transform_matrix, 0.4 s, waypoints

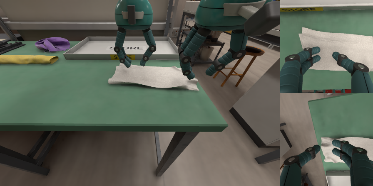R 397 -141 65, 14 -8 -99, 8 99 -7, 27, tips 0 -23 145, 12 21 147, -12 22 147. L 490 14 43, -1 0 -100, -8 -100 0, 28, tips 0 23 145, 12 -22 147, -12 -22 147. Base. Head 0 43. Camera 191 0 183, 73 0 -68, 0 -100 0
right matrix: -0.987 0.081 0.139 0.397 0.070 0.994 -0.079 -0.141 -0.144 -0.068 -0.987 0.065; gripper: 0.027; thumb: 0.000 -0.023 0.145; index: 0.012 0.021 0.147; middle: -0.012 0.022 0.147
left matrix: 0.997 -0.080 -0.007 0.490 -0.080 -0.997 -0.003 0.014 -0.007 0.003 -1.000 0.043; gripper: 0.028; thumb: 0.000 0.023 0.145; index: 0.012 -0.022 0.147; middle: -0.012 -0.022 0.147
base: 0.000 0.000 0.000
head: -0.001 0.748

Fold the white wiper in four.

right matrix: -0.986 0.088 0.144 0.411 0.090 0.996 0.007 -0.115 -0.143 0.020 -0.990 0.043; middle: -0.012 0.021 0.147
left matrix: 0.996 -0.088 -0.015 0.500 -0.088 -0.996 -0.003 -0.104 -0.014 0.004 -1.000 0.042; index: 0.012 -0.022 0.146; middle: -0.012 -0.022 0.146
